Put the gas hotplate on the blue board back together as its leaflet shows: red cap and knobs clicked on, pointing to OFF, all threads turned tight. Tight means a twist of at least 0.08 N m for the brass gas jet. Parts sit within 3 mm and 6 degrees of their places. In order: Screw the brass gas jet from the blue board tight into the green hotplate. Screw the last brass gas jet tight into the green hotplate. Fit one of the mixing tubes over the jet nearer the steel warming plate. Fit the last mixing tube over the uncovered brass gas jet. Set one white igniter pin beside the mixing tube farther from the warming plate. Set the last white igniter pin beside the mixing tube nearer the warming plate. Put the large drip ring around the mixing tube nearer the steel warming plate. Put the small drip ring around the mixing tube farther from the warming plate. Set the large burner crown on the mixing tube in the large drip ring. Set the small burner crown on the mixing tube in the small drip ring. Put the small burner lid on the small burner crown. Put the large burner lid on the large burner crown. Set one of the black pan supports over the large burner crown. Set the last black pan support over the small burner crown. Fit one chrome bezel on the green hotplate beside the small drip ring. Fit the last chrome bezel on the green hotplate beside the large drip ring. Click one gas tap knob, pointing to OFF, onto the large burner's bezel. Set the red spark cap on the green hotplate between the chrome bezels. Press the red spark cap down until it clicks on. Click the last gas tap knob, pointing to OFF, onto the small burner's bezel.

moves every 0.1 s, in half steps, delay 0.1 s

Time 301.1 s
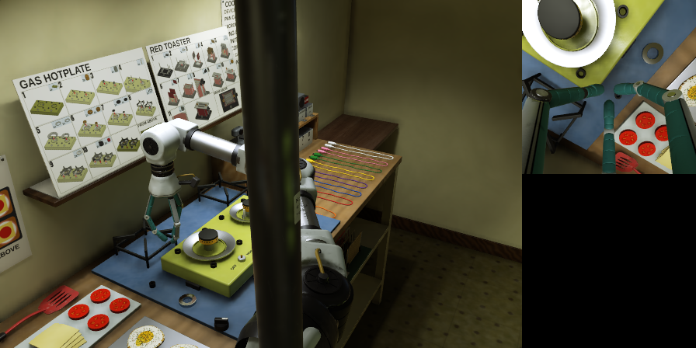C526 R436687535500600501457501410016t500486699i513507700m487508699e520628502

B501446499
B501445499
B501451499
B500462499
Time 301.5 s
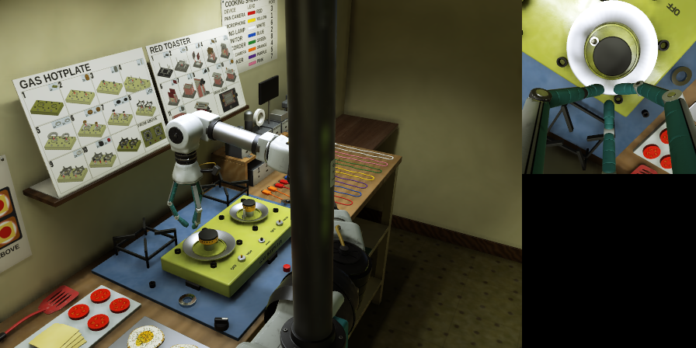C526 R450689558500600500457499410016t500486699i513507700m487507699e531628521

B500476499
B500490500
hold
hold
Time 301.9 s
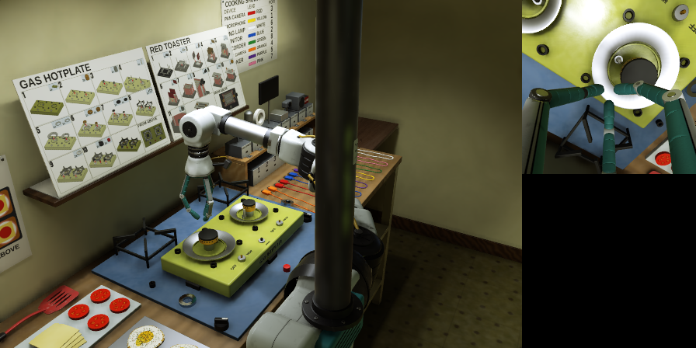C526 R453689563500600500457500410016t500486699i513507700m487508699e534627527

hold
hold
hold
hold
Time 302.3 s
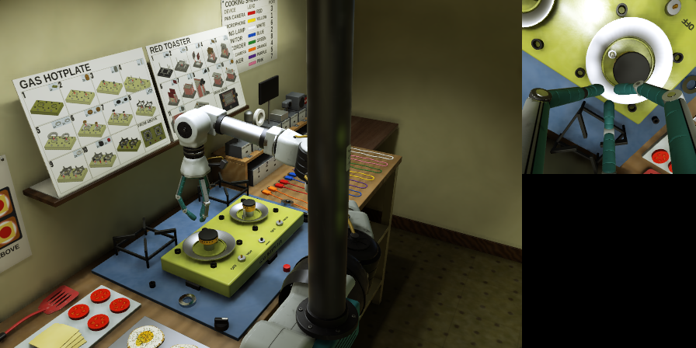C526 R452688561500600500457500410016t500486699i513507700m487508699e534627526

hold
hold
hold
hold
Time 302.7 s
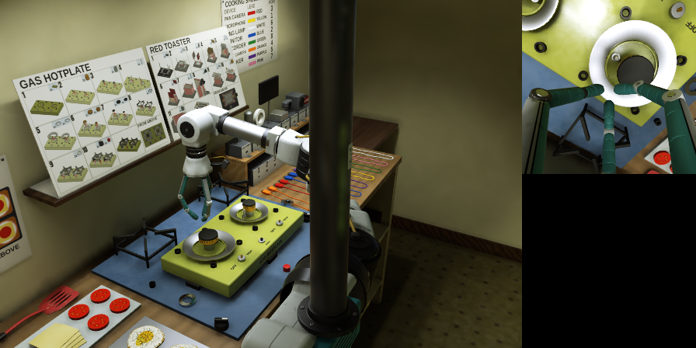C526 R453689562500600500457500410016t500486699i513507700m487508699e534627527

R473502496502500504500
R445510496504500508500
R407518494508500513500
R379524492510498514500
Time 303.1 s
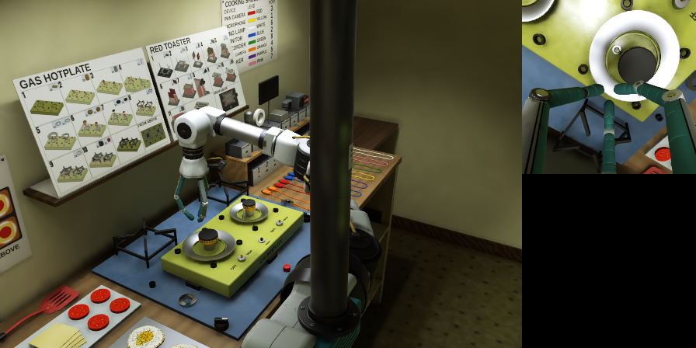C526 R448690562498600501457500410016t500486699i513507700m487508699e532628527

R365526492512498518500
R358528491512498518500
R356530493512500521500
R356530493512500521500
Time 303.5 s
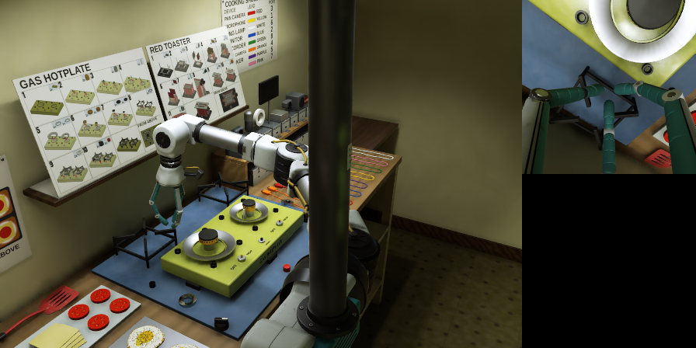C526 R424695562488599507458501409016t500486699i513507700m487507699e516630524

R359530493512500521500
R366530493512500518500
R398532493510500514500
R433532495508500510500
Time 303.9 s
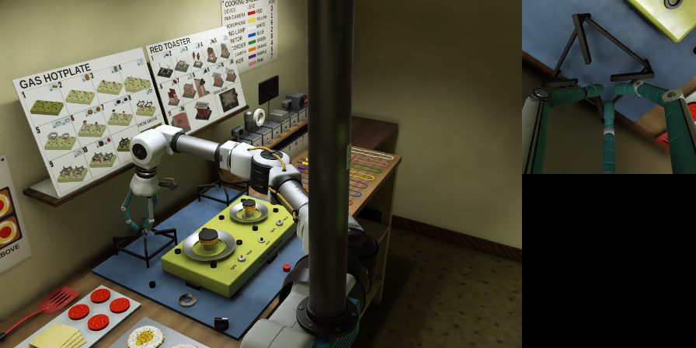C526 R402700561479597512457502410016t500486699i513507700m487508699e501633519

R468524497
hold
hold
hold
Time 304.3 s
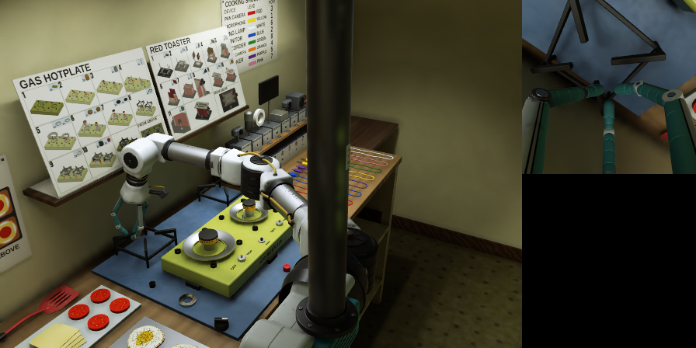C526 R398703562477596514457503410016t500486699i513507700m487508699e499635518

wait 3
R502496497
R504496498
hold
hold
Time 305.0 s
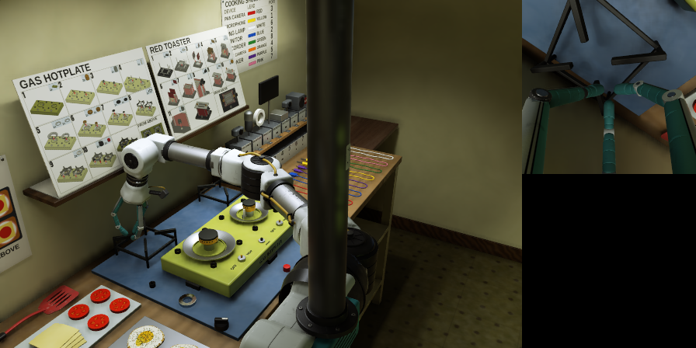C526 R398703562476596514457503410016t500486699i513507700m487508699e499635518

hold
hold
R501516498
R499538502
R499560502
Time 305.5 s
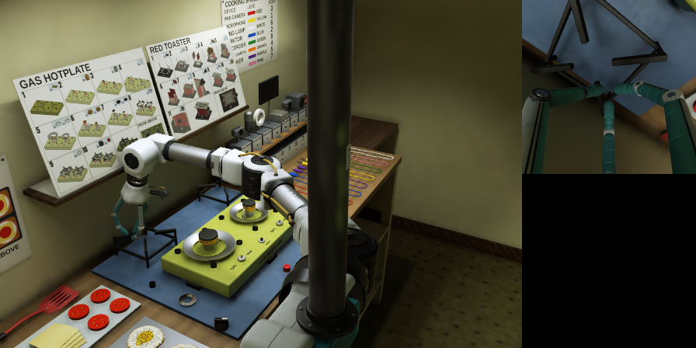C526 R398705562476596514457503410016t500486699i513507700m487508699e499636518

R498566499
R497554491
R494534481
R490516469
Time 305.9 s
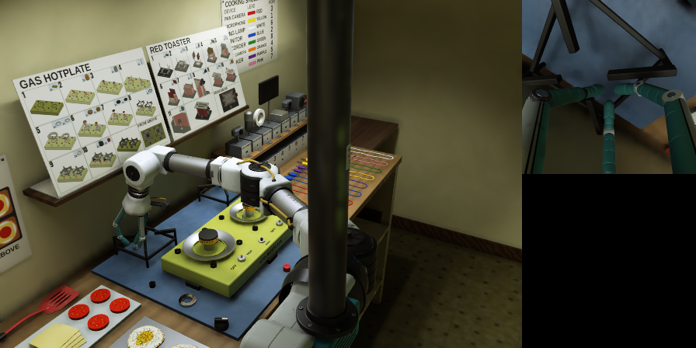C526 R397715562476596514457503410016t500486699i513507700m487508699e498640518

R490502459
R490498452
R490498444
R491498443i501505500
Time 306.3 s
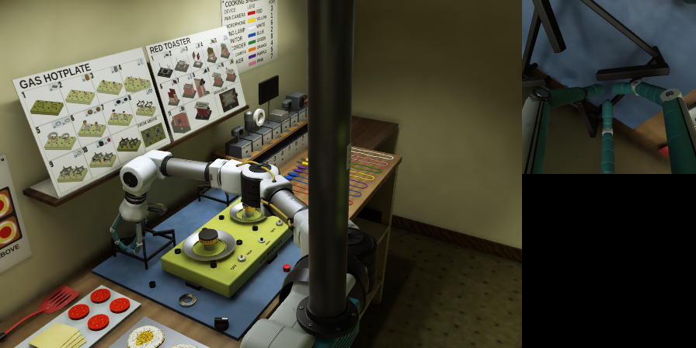C526 R396715556476596515457503410014t500486699i511504699m487505699e499640518

R491498443i501505501m501503501
R491498443i502506501
R488498443i503507501m501503500
R488498443i503507502
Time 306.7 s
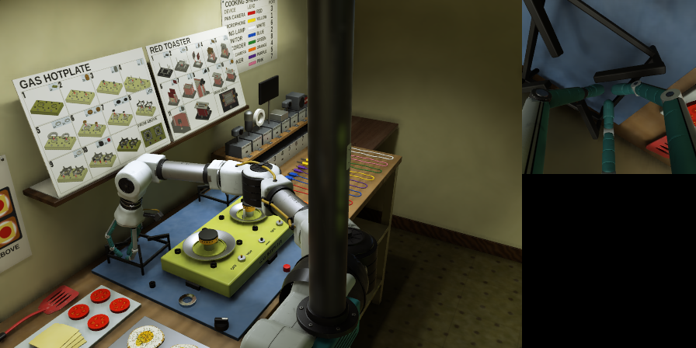C526 R394715549476596515457503410014t500486699i511504698m487507700e499640518

R488496443i504507502
R490496444i504507502e492494497
R491498450i504508502m500499500
R495498462
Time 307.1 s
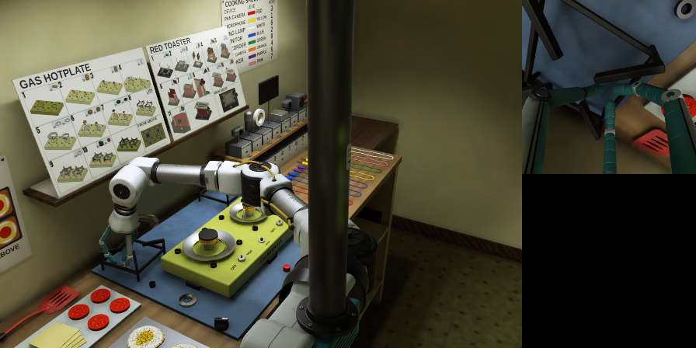C526 R393715542476596515457503410015t500486699i511505699m488509699e499639518

R499496477i504508502
R503486492
R504472501
R505450503i505505502
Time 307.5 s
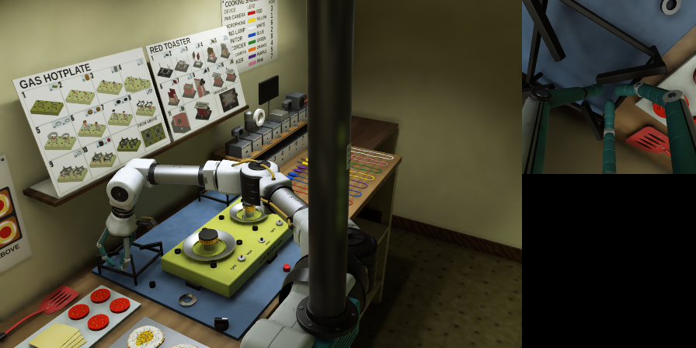C526 R392714539476596514457503410018t500486699i514510700m488508699e498638518

R503434502
R504434501i499497500
R504448498i497495499
Ri497495498
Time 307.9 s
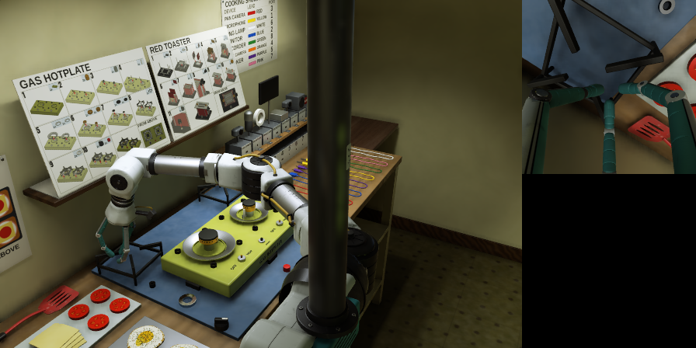C526 R393705539476596514457503410018t500486699i515510701m488508699e499634519

R502482497i498497499
hold
hold
hold
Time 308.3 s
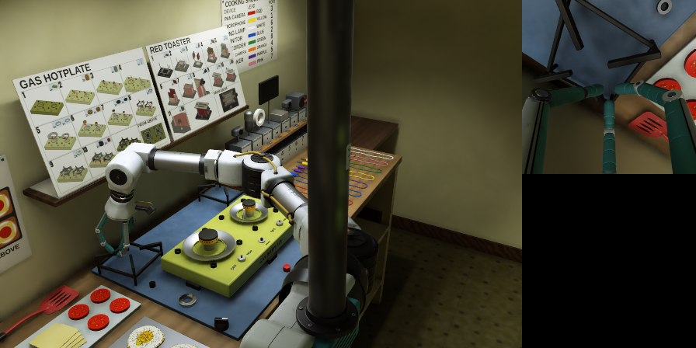C526 R393703539476596514457503410016t500486699i513507700m488508699e499633519

hold
R501492498505482496500
R504486498509462494500
R507484500514438490500
R510486500516422487500
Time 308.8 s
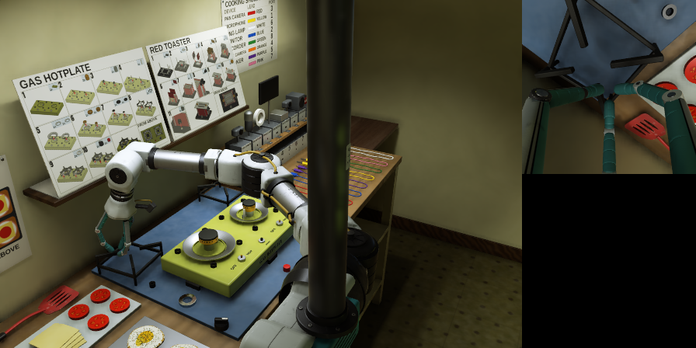C526 R393702540477596514472507404016t500486699i513507700m488508699e499633519

R512490501520408485500
R512494501523400482500
R513496502523394482500
R513496502523392482500
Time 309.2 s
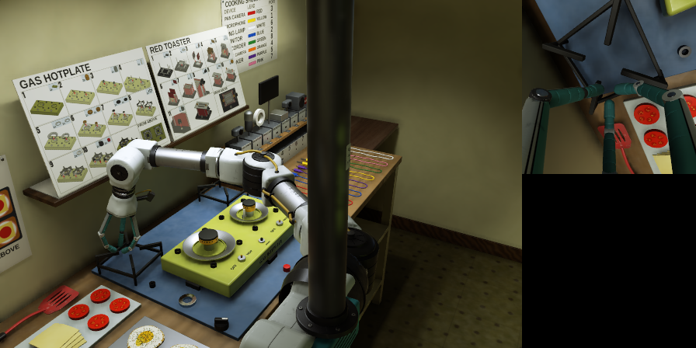C526 R395701540478597513515517403016t500486699i513507700m488508699e500632519

R513496502523390482500
R513496502521390483500t500497500i502501500m497501500
R514496500521390483500t500491500i507504500m492504500
R514496500521390483500t500487500i512507500m488506500
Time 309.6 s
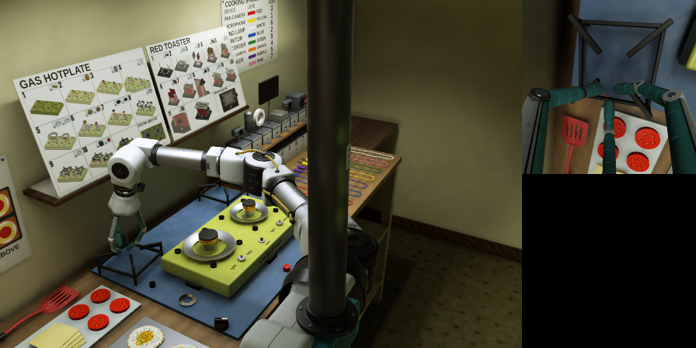C526 R397701541480597512573523436023t500482699i515509700m485509699e500632519

R514496500520390485500t500484500i514508500m486508500
R513496502520390485500t500484500i515509500m485509500
R513498502519390484500t500484500i515509500m485509500
R513498502519388484500t500484500i515509500m485509500
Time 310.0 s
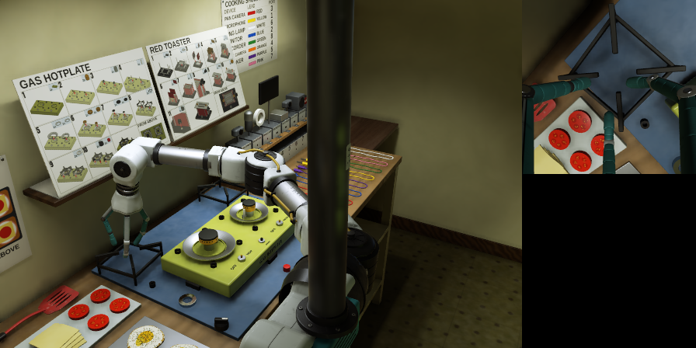C526 R399701541481598511597520490066t500460699i534520700m466520700e501632519

R513498502519388484500t500483500i515509500m485508500e500498500
R513496499517388485500t500483500i515509500m485508500e497496501
R513496502517388485500t500483500i515508500m485509500e500494500
R514496500517388485500t500484500i515508500m485509500
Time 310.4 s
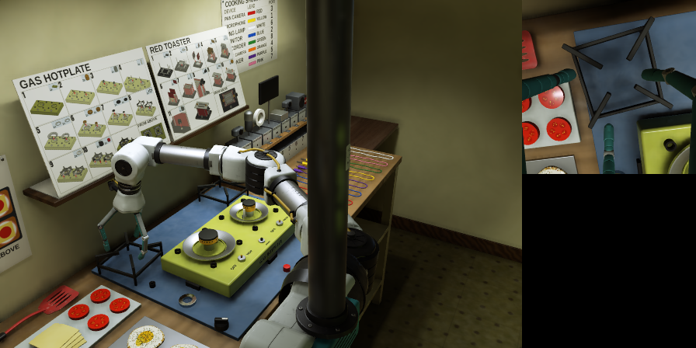C526 R401701542483598510587510548111t500437700i553531700m447531700e502631520

R513498502516388487500t500484500i515508500m485509500
R513498502515388486500t500484500i515509500m485508500
R513498502515388486500t500483500i515509500m485508500
R513496502515388486500t500485499i513508499m487508499
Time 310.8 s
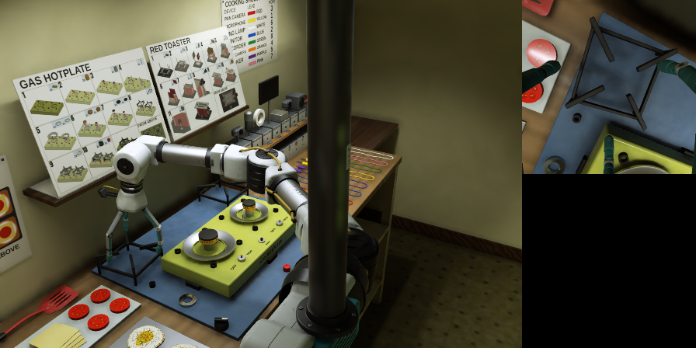C526 R403701543485599509545499589158t500415700i574543700m426542700e502631520

R513496499514388487500
R514496500514390487500t500496500m497502500
R514496500514388487500
R513498502514388487500
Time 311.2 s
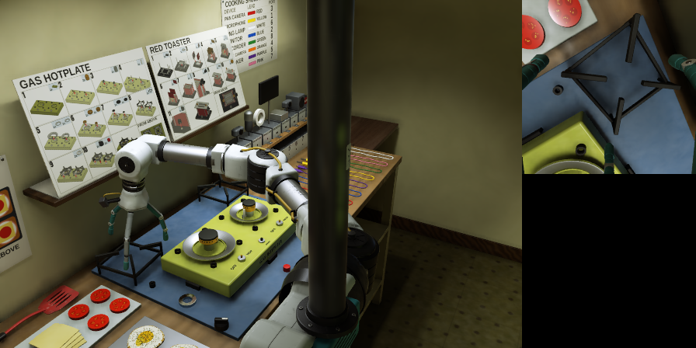C526 R405701543487599508494491599175t500405699i581547699m418547699e503631520

R512498501512388489500
R513500502512392489500
R512502501510402490500
R512508501508414491500
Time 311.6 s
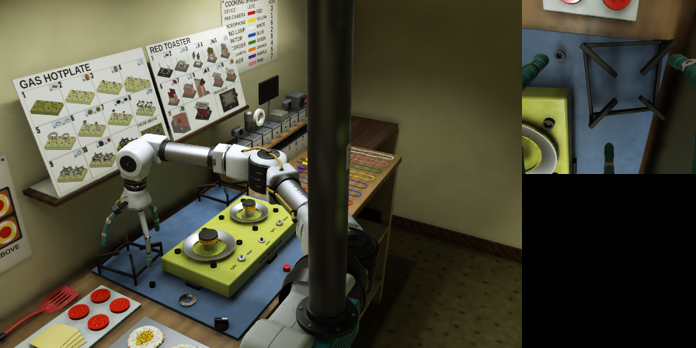C526 R407702544489599507434487574175t500405699i581547699m419547700e503631520

R508516498505436493500
R506524499503458495500
R504520498502478497500
hold
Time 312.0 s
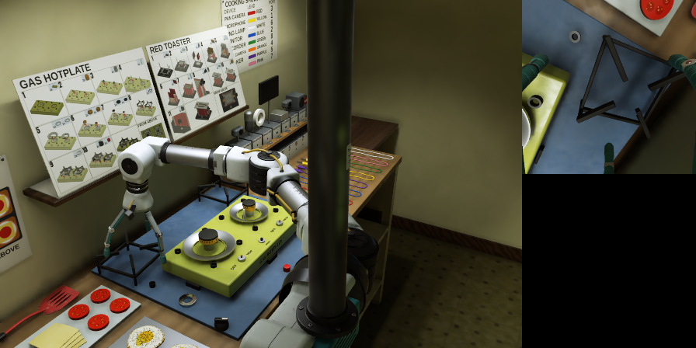C526 R408705544490599506416488552175t500405699i581547699m419547700e503633520

R501502496502496501500
hold
hold
R501496498500500500500
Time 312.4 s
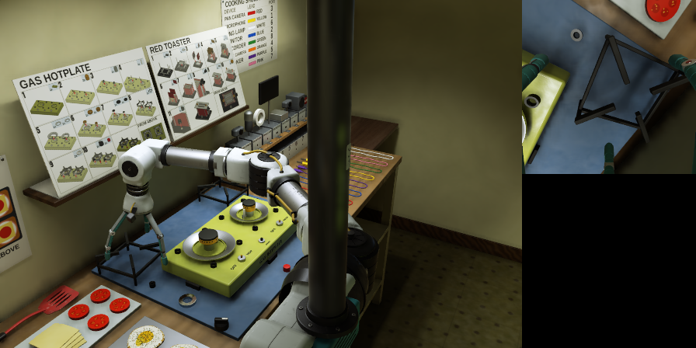C526 R408706544489599506415488551175t500405699i581547699m419547700e504633520

hold
hold
R495496497501498503500
R488498496499494504500
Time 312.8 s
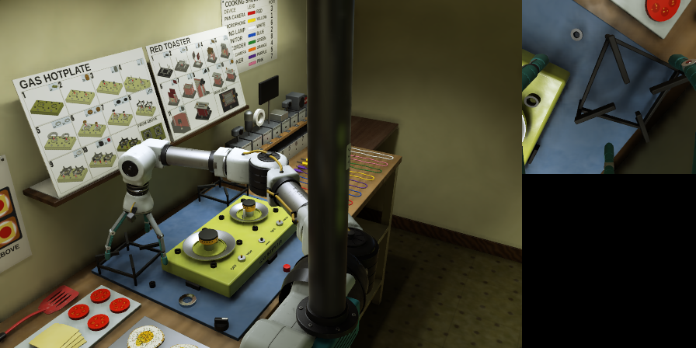C526 R408705544489599506415488551175t500405699i581547699m419547700e504633520

R483498496501494506500
R485500497499494504500
R491500496501496503500
hold
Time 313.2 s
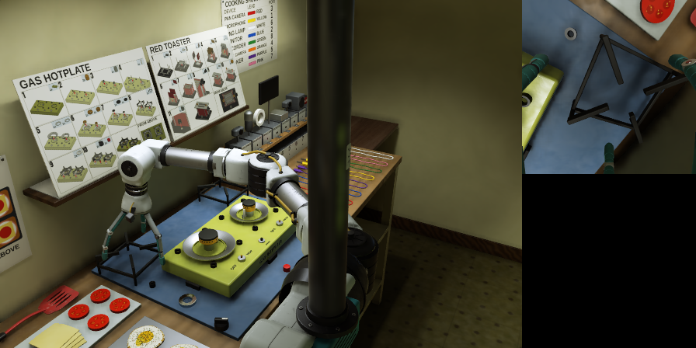C526 R406706544487599506413486548175t500405699i581547699m419547700e503634520

R499498497
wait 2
R501514496
R501532496
R501552496
